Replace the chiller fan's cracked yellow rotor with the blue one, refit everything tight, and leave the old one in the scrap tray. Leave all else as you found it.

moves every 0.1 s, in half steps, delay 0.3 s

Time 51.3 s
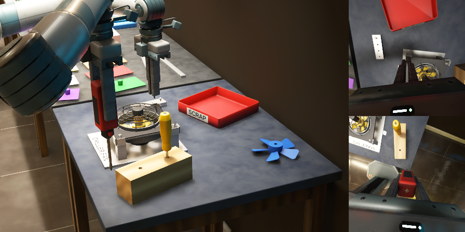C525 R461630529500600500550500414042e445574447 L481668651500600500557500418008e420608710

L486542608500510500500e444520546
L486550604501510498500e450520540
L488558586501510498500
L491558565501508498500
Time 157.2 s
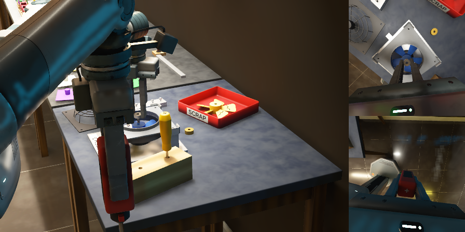C525 R479610423500600500523500403042e439565351 L470674622500600500598500478022e399611668

L497502501
L497506501
L498510499
L498512499
L498512499
L498512499
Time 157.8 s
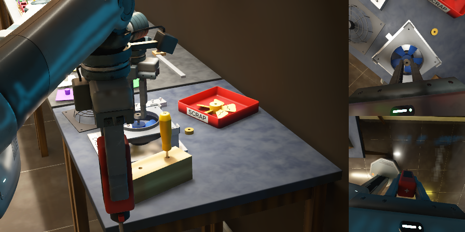C525 R479610423500600500523500403042e439565351 L470675622500600500598500478022e399611668

L498512499
L498514499
L497514501
L498512499
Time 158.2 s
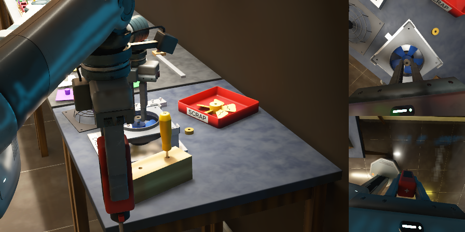C525 R479610423500600500523500403042e439565351 L470677622500600500598500478022e399611668

hold
hold
hold
L497498501501500498516
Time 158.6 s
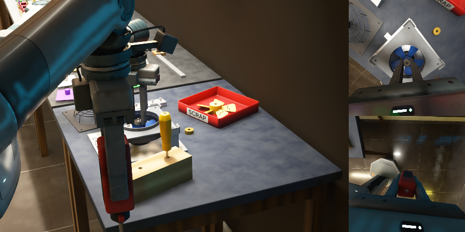C525 R479610423500600500523500403042e439565351 L470680622500600500598500478022e399612668

hold
hold
hold
L498486499
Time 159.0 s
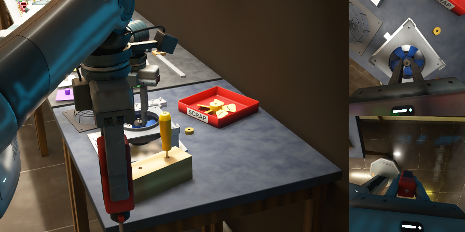C525 R479610423500600500523500403042e439565351 L470680622500600500598500478039e399612668

L498472499
L498456499
L503442499500498500504
L519422507499492502500
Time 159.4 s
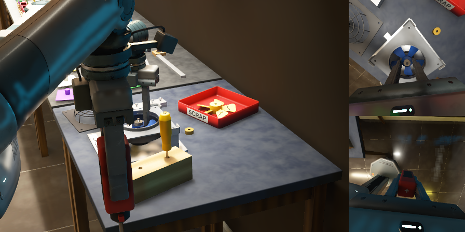C525 R479610423500600500523500403042e439565351 L470680622500600500598500478038e398612668

L544410517499482502500
L577430530500476500500
Re500498500 L603468541500474500500e582488491
L616512547500474500500
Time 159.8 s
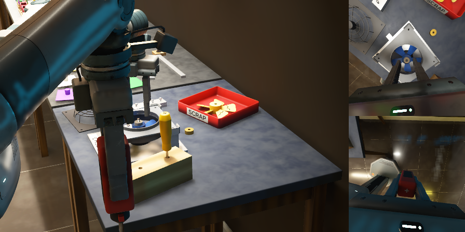C525 R479610423500600500523500403042e439565351 L471671622500600500598500479042e399611668

L616544547500474500500
L607572544501474498500
L594592538501474498500
L571600529502476497500
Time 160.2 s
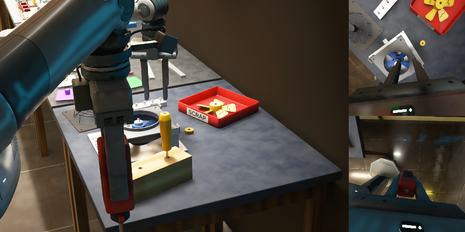C525 R479610422500600500523500403042e439565351 L486663628500600499600500493042e412609667

L550598521502478497500
L529584513504482498500
L515566507501486498500e516510496
L505540503e509506496
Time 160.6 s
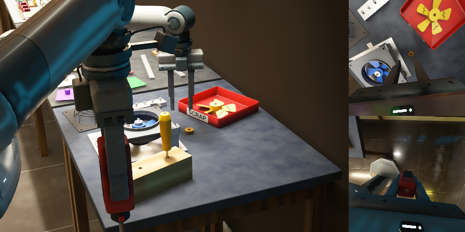C525 R479610423500600500523500403042e439565351 L503677635499600499600501508042e423612664

L500518500
hold
hold
hold
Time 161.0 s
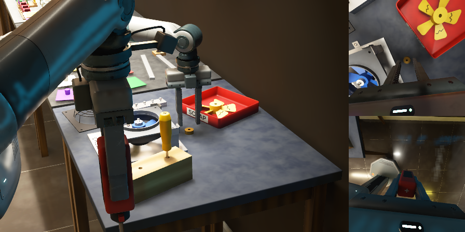C525 R479610423500600500523500403042e439565351 L507689637500600500598500518042e427614663

hold
L498514499
L497528498
L496534500
L497528501
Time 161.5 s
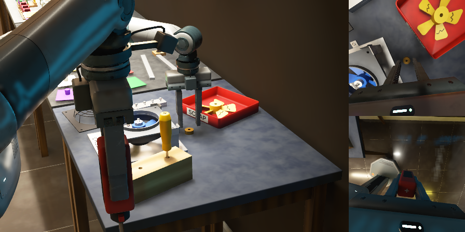C525 R479610422500600500523500403042e439565351 L507690637500600500598500518042e427614663

hold
L498506499
hold
hold
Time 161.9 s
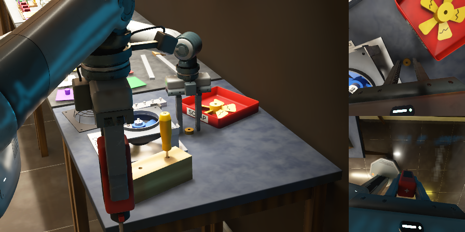C525 R479610423500600500523500403042e439565351 L507695637500600500598500518042e427616663

hold
L498498499500500500460
L498498499500500500460
L498498499500500500463
hold
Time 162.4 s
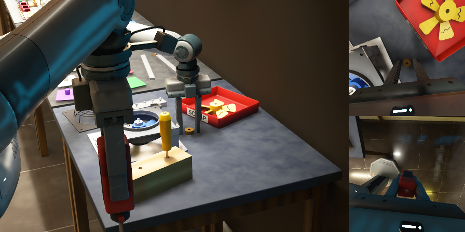C525 R479610423500600500523500403042e439565351 L507696637500600500598500518042e427616663

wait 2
L500484500
L498468499
L492440498501506498500
L481418493501510498500
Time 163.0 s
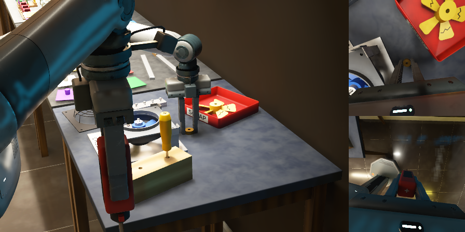C525 R479610423500600500523500403042e439565351 L507696637500600500598500518026e427616663

L462402486500516500500
L445398479500516500500
L428406473501518503500
L416414468501518503500
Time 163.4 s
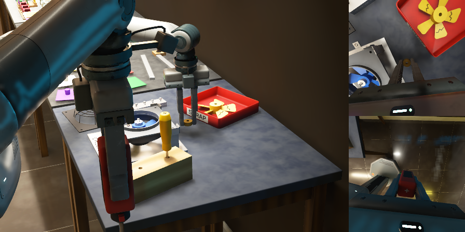C525 R479610423500600500523500403042e439565351 L506686636501600500599499514026e425614664

L408426463499518502500
L400438461499518502500
L392456458499518502500
L390476457499518502500
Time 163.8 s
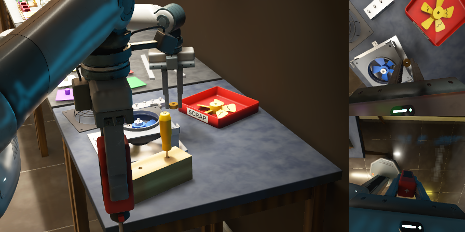C525 R479610423500600500523500403042e439565351 L494670632501600501600499504026e417611666

L408508463499516502500
L430536472499514502500
L461552483499510502500
L481552493
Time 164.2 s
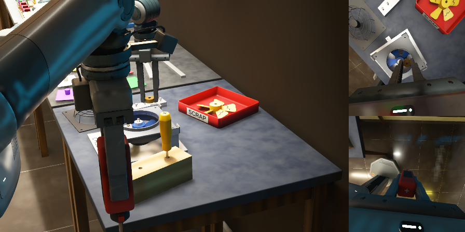C525 R479610422500600500523500403042e439565351 L477664625501600501600499493026e406609667

L494540499
L497526498
L498512499
hold
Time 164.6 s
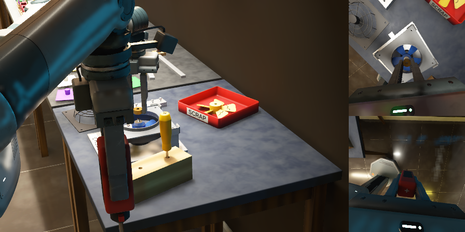C525 R479610423500600500523500403042e439565351 L470672622500600500599500488026e399610668

hold
hold
L498500499
L498506499
L498510499
